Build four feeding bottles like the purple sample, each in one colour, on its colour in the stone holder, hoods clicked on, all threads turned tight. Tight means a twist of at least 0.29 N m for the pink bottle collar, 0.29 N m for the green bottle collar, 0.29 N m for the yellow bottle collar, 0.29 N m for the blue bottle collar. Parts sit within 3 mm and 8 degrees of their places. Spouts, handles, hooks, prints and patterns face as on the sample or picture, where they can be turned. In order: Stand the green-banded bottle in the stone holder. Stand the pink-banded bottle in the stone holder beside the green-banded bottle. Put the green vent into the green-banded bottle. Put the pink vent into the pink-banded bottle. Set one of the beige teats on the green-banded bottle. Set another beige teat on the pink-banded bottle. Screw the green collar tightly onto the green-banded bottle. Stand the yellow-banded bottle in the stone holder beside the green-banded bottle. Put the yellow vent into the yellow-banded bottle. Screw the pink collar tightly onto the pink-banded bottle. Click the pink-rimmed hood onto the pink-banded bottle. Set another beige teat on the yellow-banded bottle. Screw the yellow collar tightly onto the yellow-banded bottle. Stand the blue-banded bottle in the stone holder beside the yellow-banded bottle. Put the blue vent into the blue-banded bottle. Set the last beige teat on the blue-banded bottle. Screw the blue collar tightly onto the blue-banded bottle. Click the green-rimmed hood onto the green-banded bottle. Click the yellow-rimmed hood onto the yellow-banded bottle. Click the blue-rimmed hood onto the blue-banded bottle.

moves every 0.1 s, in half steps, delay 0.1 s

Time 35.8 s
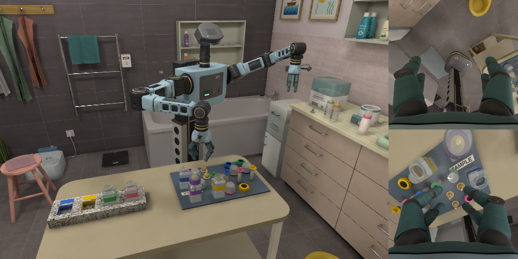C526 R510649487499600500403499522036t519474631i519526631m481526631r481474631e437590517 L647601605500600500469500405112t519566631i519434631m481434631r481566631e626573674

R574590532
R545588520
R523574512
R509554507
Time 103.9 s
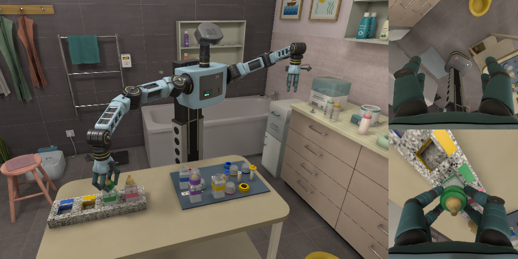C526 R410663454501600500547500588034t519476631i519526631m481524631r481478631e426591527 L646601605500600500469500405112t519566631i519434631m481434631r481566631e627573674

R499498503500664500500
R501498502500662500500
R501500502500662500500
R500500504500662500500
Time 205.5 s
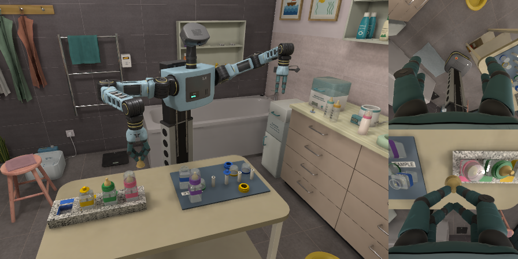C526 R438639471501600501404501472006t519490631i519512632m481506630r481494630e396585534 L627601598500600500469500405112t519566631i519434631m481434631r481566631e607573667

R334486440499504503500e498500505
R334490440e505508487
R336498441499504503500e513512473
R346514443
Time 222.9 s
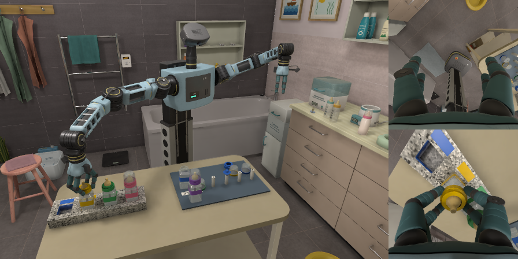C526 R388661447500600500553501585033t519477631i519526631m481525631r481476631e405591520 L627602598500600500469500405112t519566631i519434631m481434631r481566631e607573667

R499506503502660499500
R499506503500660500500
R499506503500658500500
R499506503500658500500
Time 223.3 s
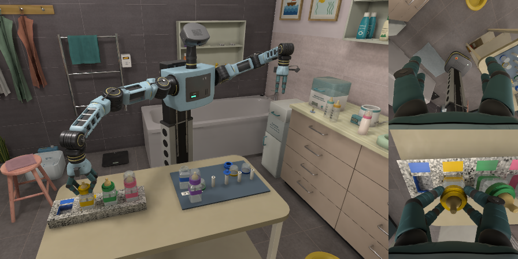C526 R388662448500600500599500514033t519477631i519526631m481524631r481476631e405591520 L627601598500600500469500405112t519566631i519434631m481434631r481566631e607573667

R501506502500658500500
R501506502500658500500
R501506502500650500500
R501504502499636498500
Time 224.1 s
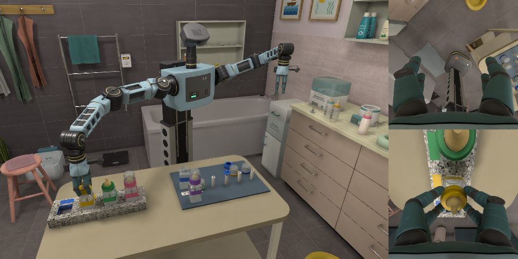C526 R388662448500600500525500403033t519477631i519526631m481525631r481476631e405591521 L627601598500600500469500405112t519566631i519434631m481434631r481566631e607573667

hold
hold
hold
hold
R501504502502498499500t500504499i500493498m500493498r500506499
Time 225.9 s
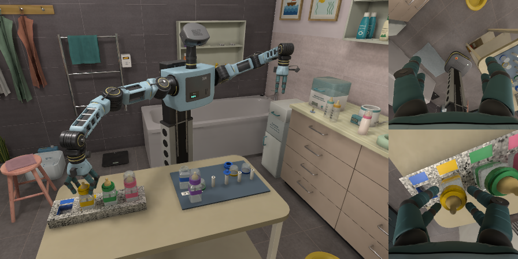C526 R388662447500600500600500504049t519467631i519533631m481533631r481467631e405591520 L627601598500600500469500405112t519566631i519434631m481434631r481566631e607573667

R499498503500344500500
R499498503500344500500
R501498502500344500500
R501498502500344500500
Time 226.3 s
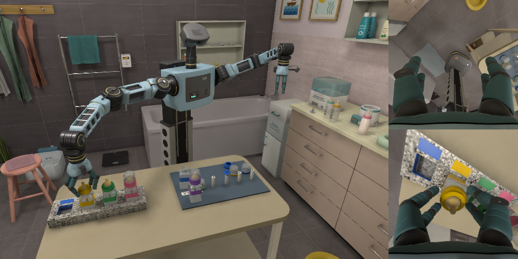C526 R388662447500600500563500578049t519467631i519533631m481533631r481467631e405591520 L627601598500600500469500405112t519566631i519434631m481434631r481566631e607573667

R501498502500342500500
R499498503500342500500
R500498504500342500500
R500498504500344500500
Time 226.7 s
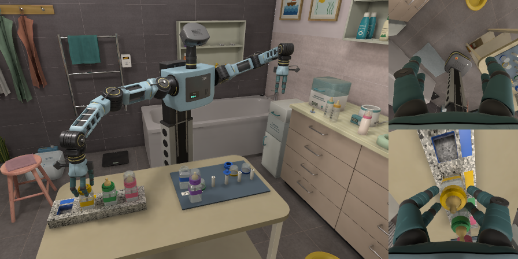C526 R388662447500600500483500598049t519467631i519533631m481533631r481467631e405591520 L627601598500600500469500405112t519566631i519434631m481434631r481566631e607573667

R501498502499344498500
R501498502499344498500
R501498502499344498500
R499500503500344500500
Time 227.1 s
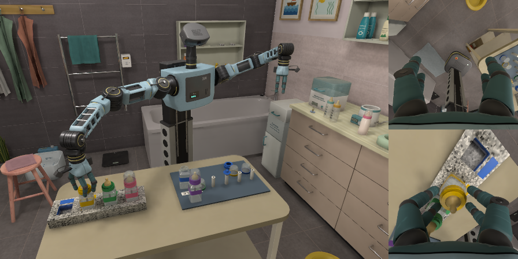C526 R388662447500600500414500552049t519467631i519533631m481533631r481467631e405591520 L627601598500600500469500405112t519566631i519434631m481434631r481566631e607573667

R499498503500344500500
R499498503500344500500
R499498503500350500500
R502498504500360500500
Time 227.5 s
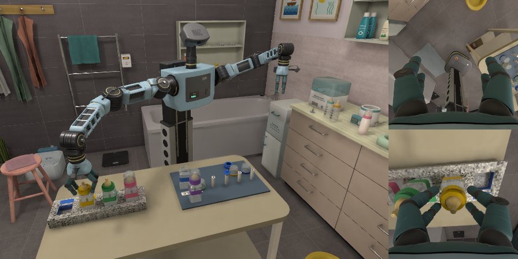C526 R388662447500600500405500470049t519467631i519533631m481533631r481467631e405591520 L627601598500600500469500405112t519566631i519434631m481434631r481566631e607573667

R502498504500382500500
R501498502499406498500
R499498503499440498500
hold
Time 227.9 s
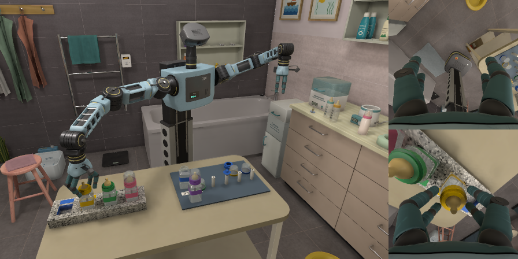C526 R388662447500600500446500416049t519467631i519533631m481533631r481467631e405590520 L627601598500600500469500405112t519566631i519434631m481434631r481566631e607573667

hold
hold
hold
hold
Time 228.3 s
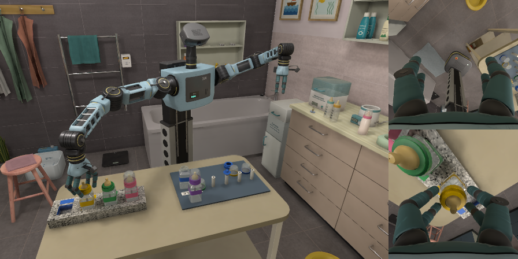C526 R388662447500600500458500409049t519467631i519533631m481533631r481467631e405590520 L627601598500600500469500405112t519566631i519434631m481434631r481566631e607573667

R501500502500504500500t500505500i500495500m500495500r500505500
R501502502500508500500
R501502502500516500500t500505500i500495500m500495500r500505500
R502500504500524500500t500505500i500495500m500494500r500505500
R502500504500542500500t500505500i500495500m500494500r500505500
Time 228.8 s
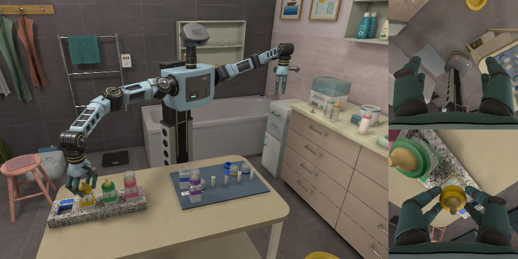C526 R388662447500600500453500412039t519472631i519528631m481528631r481472631e405591520 L627601598500600500469500405112t519566631i519434631m481434631r481566631e607573667

R499498503500564500500t500505500i500496500m500494499r500505500
R499500503500594500500t500499500i500501500m500499499r500505500
R499500503500618500500t500502499i500496499m500495498r500503499
R499500503501638502500t500506498i500491498m500490497r500507498
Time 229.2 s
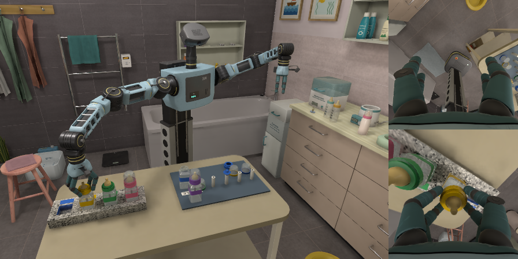C526 R388662447501600500424501434037t519474631i519527631m481527631r481475631e405591520 L627601598500600500469500405112t519566631i519434631m481434631r481566631e607573667

R499498503501650502500t500510497i500486496m500485496r500512496
R499498503501658502500
R499498503498662501500t500509498r500512497
R500498504498664501500
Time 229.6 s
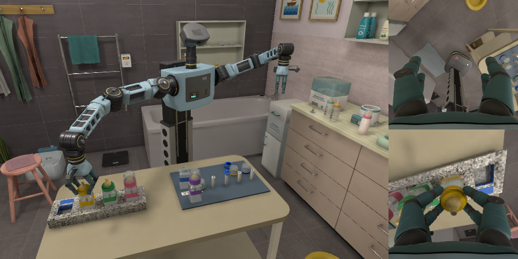C526 R388662447500600501400500509033t519476630i519524631m481525631r481476631e406591520 L627601598500600500469500405112t519566631i519434631m481434631r481566631e607573667

R500498504498664501500
R500498504500664500500
R500498504500664500500
R500500504500664500500
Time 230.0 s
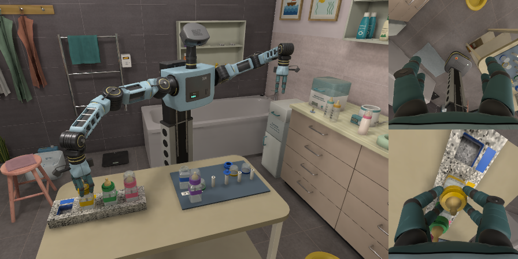C526 R388663448500600500445500583033t519476630i519524631m481525631r481476631e405590520 L627601598500600500469500405112t519566631i519434631m481434631r481566631e607573667

R500500504500662500500
R500498504500662500500
R502498504500662500500
R502498504500664500500
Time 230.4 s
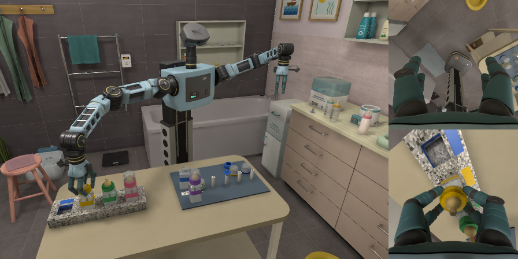C526 R388663448500600500529500596033t519476630i519524631m481525631r481476631e405590520 L627601598500600500469500405112t519566631i519434631m481434631r481566631e607573667

R502500504500664500500
R502498504500664500500
R502498504502664499500
R501498502502664499500
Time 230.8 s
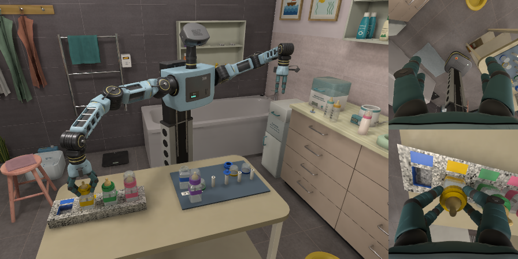C526 R388663448500600500593500537033t519476630i519524631m481525631r481476631e405589521 L627601598500600500469500405112t519566631i519434631m481434631r481566631e607573667

R501500502500664500500
R501500502500664500500
R502500504500662500500
R502498504500652500500
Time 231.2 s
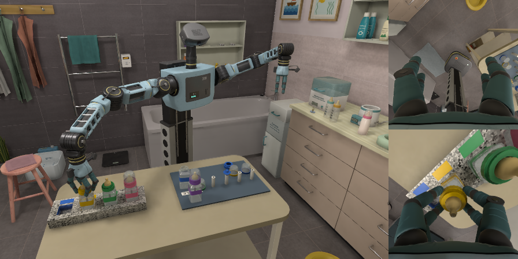C526 R388663448500600500587500451033t519476630i519524631m481525631r481476631e405590520 L627601598500600500469500405112t519566631i519434631m481434631r481566631e607573667

R501498502500638500500
R501498502500614500500
R499498503500588500500
R499498503500556500500
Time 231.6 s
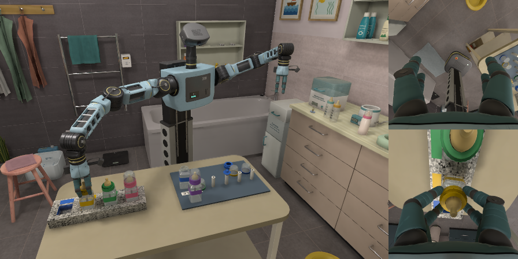C526 R388663448500600500532500405033t519476630i519524631m481525631r481476631e406590520 L627601598500600500469500405112t519566631i519434631m481434631r481566631e607573667

hold
hold
hold
hold
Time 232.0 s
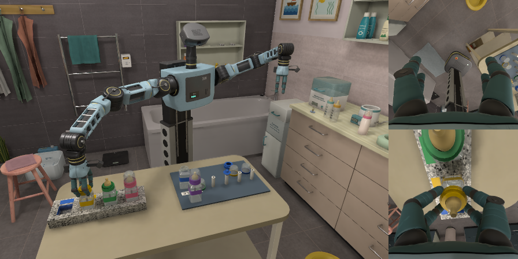C526 R388663447500600501515501401033t519476630i519524631m481525631r481476631e406590520 L627601598500600500469500405112t519566631i519434631m481434631r481566631e607573667

hold
R502496504498498501500t500504499i500494498m500493498r500506498
R502496504498494501500t500499500i500499500m500501500r500501500
R500496504498484501500t500498500i500502500m500502500r500498500
R499496503500470500500t500496500i500504500m500504500r500496500
R499496503500442500500t500494500i500506500m500506500r500493500
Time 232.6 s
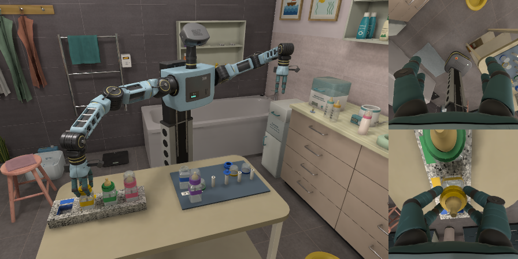C526 R388663448500600500518500402036t519474631i519526631m481527631r481475631e405589520 L627601598500600500469500405112t519566631i519434631m481434631r481566631e607573667

R499496503500414500500t500494500i500506500r500493500
R499496503500384500500i500504500r500495500
R499496503500362500500r500498500
R500496504500348500500
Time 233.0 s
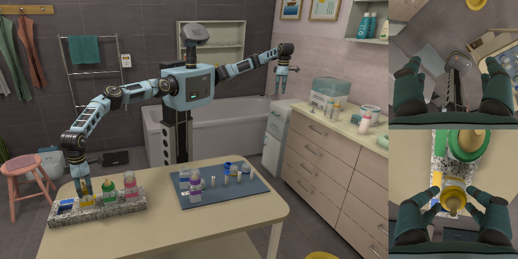C526 R388663448500600500554500416048t519468631i519532631m481532631r481468631e405589520 L627601598500600500469500405112t519566631i519434631m481434631r481566631e607573667

R502498504500340500500
R502498504500338500500
R501498502500336500500
R499498503500336500500
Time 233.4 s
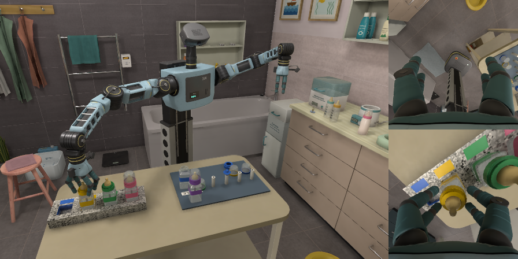C526 R388662448500600500599500485049t519467631i519532631m481532631r481468631e405589520 L627601598500600500469500405112t519566631i519434631m481434631r481566631e607573667

R499498503500336500500
R499498503500336500500
R499498503500338500500
R501498502500344500500
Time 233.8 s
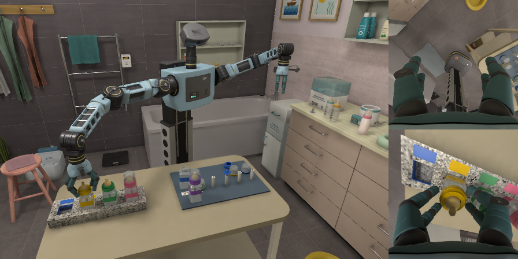C526 R388663448500600500574500567049t519467631i519532631m481532631r481468631e406589520 L627601598500600500469500405112t519566631i519434631m481434631r481566631e607573667

R501498502500354500500
R501498502500376500500
R500498504500404500500
R500498504500438500500
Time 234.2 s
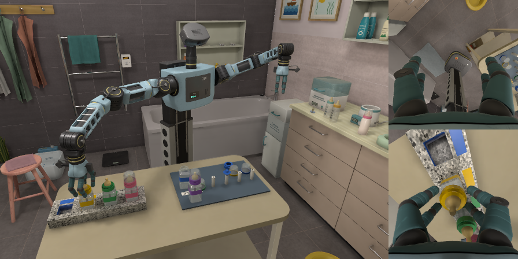C526 R388663447500600500502500600049t519467631i519532631m481532631r481468631e406590520 L627601598500600500469500405112t519566631i519434631m481434631r481566631e607573667

hold
hold
hold
hold
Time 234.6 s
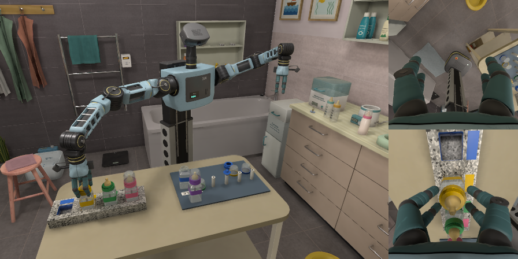C526 R388663448500600501476499597049t519467631i519532631m481532631r481468631e406590520 L627601598500600500469500405112t519566631i519434631m481434631r481566631e607573667

hold
R501500502500504500500t500505500i500495500m500495500r500505500
R501502502500508500500
R501502502500514500500
R499500503500522500500t500504500i500496500m500495500r500505500
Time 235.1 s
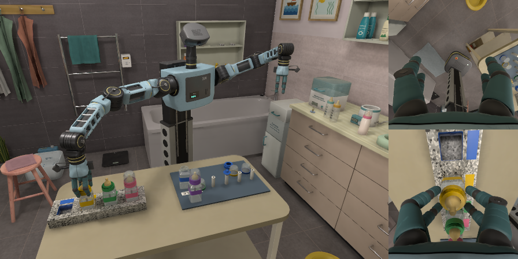C526 R388663448500600501478499597041t519471631i519529631m481529631r481471631e406590520 L627601598500600500469500405112t519566631i519434631m481434631r481566631e607573667

R500500504500540500500t500504500i500496500m500495500r500505500
R500498504500560500500t500504500i500496500
R502498504498586501500t500499500i500496500m500501500r500499500
R501500502498608501500t500502500m500495499r500504499
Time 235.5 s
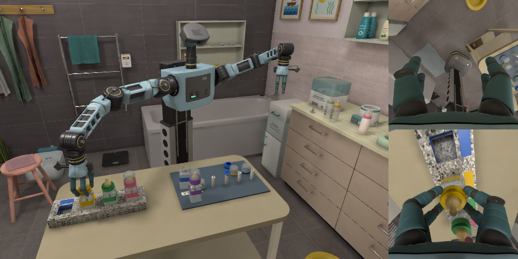C526 R388663448500600501500499600036t519474631i519526631m481526631r481475631e406590520 L627601598500600500469500405112t519566631i519434631m481434631r481566631e607573667

R501500502500626500500t500506499i500492498m500490498r500510498
R501500502500638500500t500510498i500488497m500486496r500514496
R501500502500646500500
R501498502500648500500
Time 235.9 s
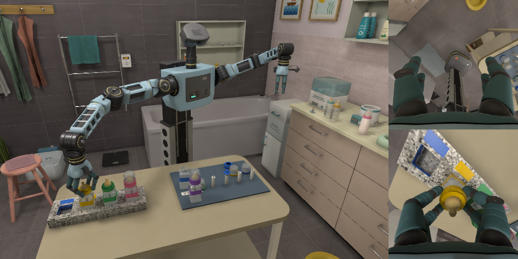C526 R388663448500600500563500578033t519475631i519524631m481525631r481476631e406590520 L627601598500600500469500405112t519566631i519434631m481434631r481566631e607573667

R499498503500650500500
R499498503500648500500
R499500503498640501500
R501500502498628501500
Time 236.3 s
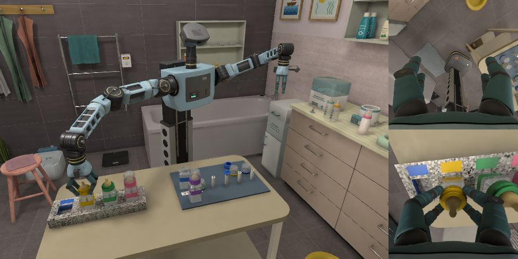C526 R388663447500600500600500508033t519475631i519524631m481524631r481476631e406590520 L627601598500600500469500405112t519566631i519434631m481434631r481566631e607573667

R499498503498606501500
R499498503500582500500
R499498503500552500500
hold
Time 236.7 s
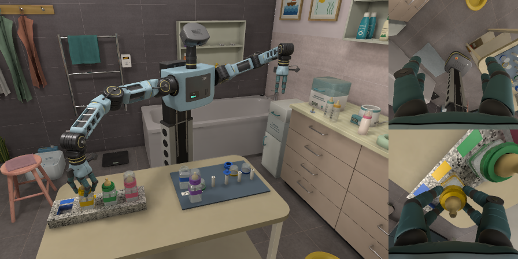C526 R388663447500600500588500453033t519475631i519524631m481524631r481476631e406589520 L627601598500600500469500405112t519566631i519434631m481434631r481566631e607573667

hold
hold
hold
hold
R501498502500512500500
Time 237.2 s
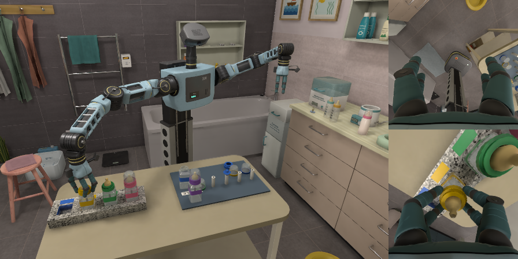C526 R388663447500600500585500447033t519475631i519524631m481524631r481476631e406590520 L627601598500600500469500405112t519566631i519434631m481434631r481566631e607573667

R501498502500526500500
R501498502500548500500
R499498503500566500500
R499498503500568500500
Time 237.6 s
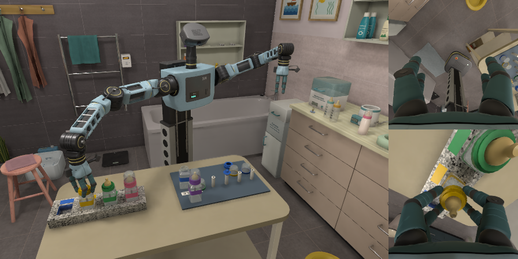C526 R388663447500600500575500434033t519475631i519524631m481524631r481476631e406590520 L627601598500600500469500405112t519566631i519434631m481434631r481566631e607573667

R499500503498560501500
R502500504498540501500
hold
hold
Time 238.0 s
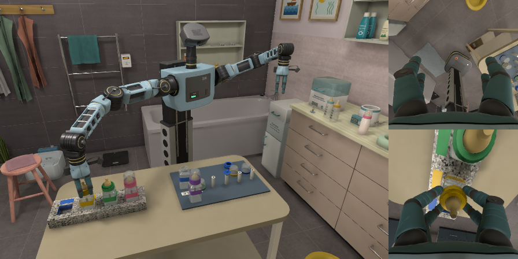C526 R388664447500600500552500414033t519475631i519524631m481524631r481476631e406590520 L627601598500600500469500405112t519566631i519434631m481434631r481566631e607573667

R499498503
hold
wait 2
R499498503500510500500
R499498503500522500500
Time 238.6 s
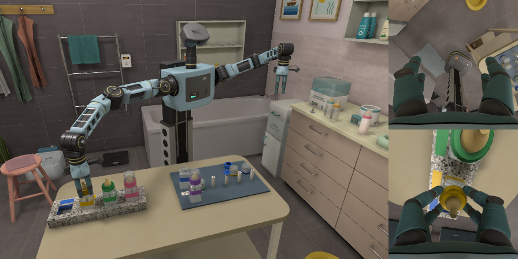C526 R388663447500600500550500413033t519475631i519524631m481524631r481476631e406589520 L627601598500600500469500405112t519566631i519434631m481434631r481566631e607573667

R501498502500540500500
R501498502500552500500
R501498502500554500500
R499498503500548500500
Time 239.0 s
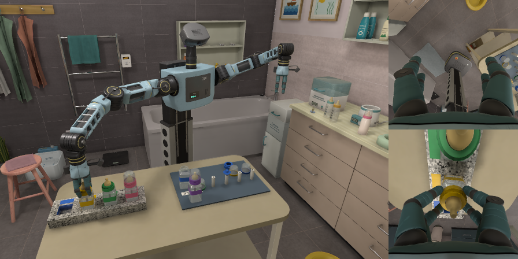C526 R388663447500600500531500405033t519475631i519524631m481524631r481476631e406590520 L627601598500600500469500405112t519566631i519434631m481434631r481566631e607573667

R499498503500532500500
hold
hold
hold
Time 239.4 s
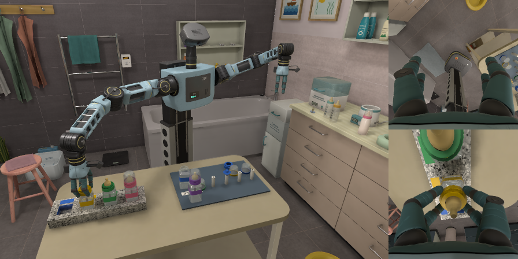C526 R388663447500600500514500401033t519475631i519524631m481524631r481476631e406590519 L627601598500600500469500405112t519566631i519434631m481434631r481566631e607573667

hold
R502498504500498500500t499506498i500491497m500491498r500509498
R502498504500494500500t500502499i500497499m500497499r500503499
R500496504500484500500t500499500i500501500m500501500r500499500
R499496503500472500500t500497500i500503500m500503500r500497500
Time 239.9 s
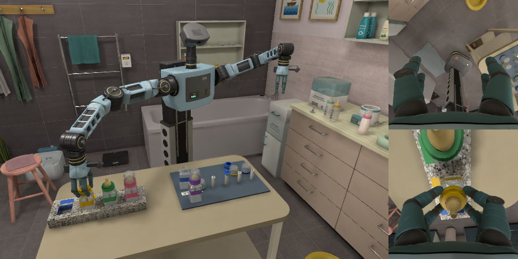C526 R388664447500600500515500401035t519475630i519525631m481525631r481476631e406590519 L627601598500600500469500405112t519566631i519434631m481434631r481566631e607573667

R499494503500446500500t500495500i500505500m500505500r500495500
R501494502500420500500t500493500i500507500m500507500r500493500
R502496504500392500500t500495500m500505500
R502496504500372500500t500498500i500503500
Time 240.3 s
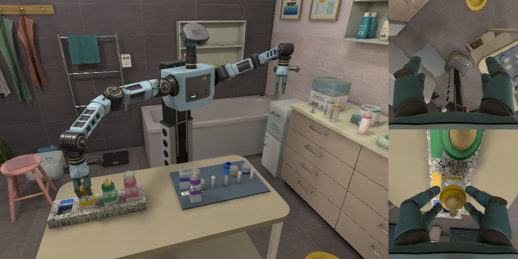C526 R388663447500600500544500410046t519469631i519531631m481531631r481470631e406590519 L627601598500600500469500405112t519566631i519434631m481434631r481566631e607573667

R500498504500364500500
R499498503500368500500
R499498503500386500500
R499498503500410500500
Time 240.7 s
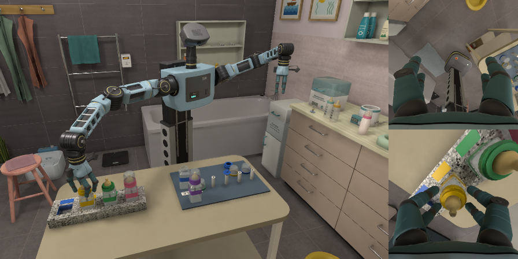C526 R388663447500600500592500461049t519468631i519532631m481532631r481468631e406589520 L627601598500600500469500405112t519566631i519434631m481434631r481566631e607573667

R502498504500444500500
hold
hold
R499498503
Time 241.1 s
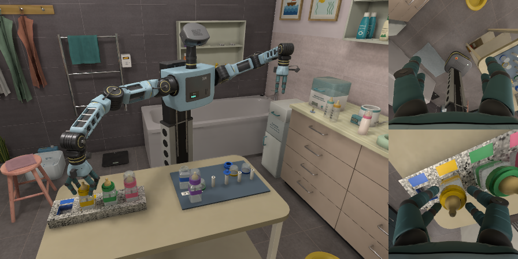C526 R388663447500600500600500492049t519468631i519532631m481532631r481468631e406589520 L627601598500600500469500405112t519566631i519434631m481434631r481566631e607573667

hold
hold
hold
R501500502500502500500t499505500i500495500m500495500r500505500
R502502504500506500500
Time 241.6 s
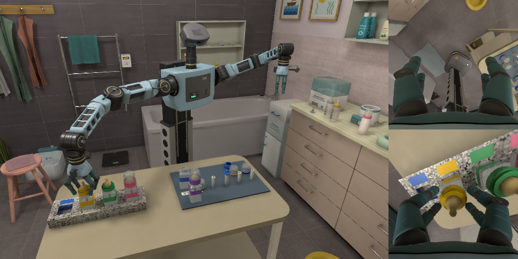C526 R388663447500600500600500492049t519468631i519532631m481532631r481468631e406590520 L627601598500600500469500405112t519566631i519434631m481434631r481566631e607573667

R502502504500514500500
R500500504498522501500t500504500i500495500m500495500r500504500
R499498503498540501500t500504500i500495500m500495500r500504500
R499498503500558500500t500504500r500504500
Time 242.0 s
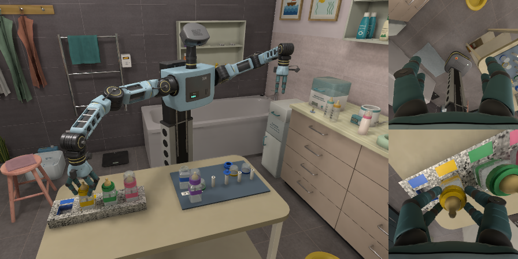C526 R388664447500600500599500486039t518473631i519527631m481527631r481472631e406590520 L627601598500600500469500405112t519566631i519434631m481434631r481566631e607573667

R499498503500566500500t500499500i500501500m500499500r500499500
R499498503500562500500t500502500i500495499m500495499r500504499
R499498503500544500500t500506499i500490498m500490498r500509498
Rt500508498i500488497m500489497r500512497
